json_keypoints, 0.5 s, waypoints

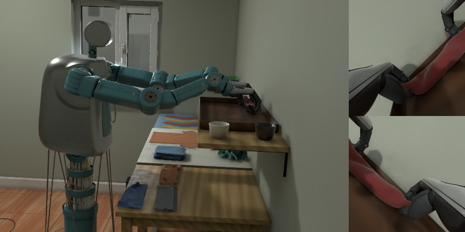R 792 -127 367, 49 3 -87, 87 5 49, 6, tips 15 36 123, 21 57 125, 5 57 125. L 796 80 367, 49 -4 -87, -87 8 -49, 5, tips 15 -37 124, 22 -57 125, 4 -58 125. Base. Camera 524 -1958 710, -4 98 -21, 100 5 4
{"right": {"points": [734.1, -130.1, 471.9, 781.1, -127.7, 360.8, 803.6, -126.4, 373.3], "thumb": [15.3, 36.2, 123.3], "index": [21.5, 57.1, 125.0], "middle": [4.6, 57.1, 124.8]}, "left": {"points": [737.4, 84.3, 472.2, 784.7, 80.8, 361.3, 806.8, 78.9, 373.7], "thumb": [14.9, -37.1, 123.7], "index": [21.9, -56.9, 125.4], "middle": [4.0, -58.0, 124.6]}, "base": [0.0, 0.0, 0.000]}

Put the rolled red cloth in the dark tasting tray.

{"right": {"points": [740.7, -130.2, 476.0, 771.8, -127.9, 357.0, 819.7, -125.5, 381.8], "thumb": [15.0, 21.1, 124.4], "index": [21.2, 71.1, 125.1], "middle": [4.5, 70.8, 125.3]}, "left": {"points": [744.0, 83.4, 476.1, 775.2, 81.2, 357.1, 823.2, 77.0, 382.1], "thumb": [15.2, -21.1, 124.2], "index": [21.1, -70.4, 125.0], "middle": [4.0, -70.6, 125.0]}, "base": [-0.1, 0.0, 0.000]}
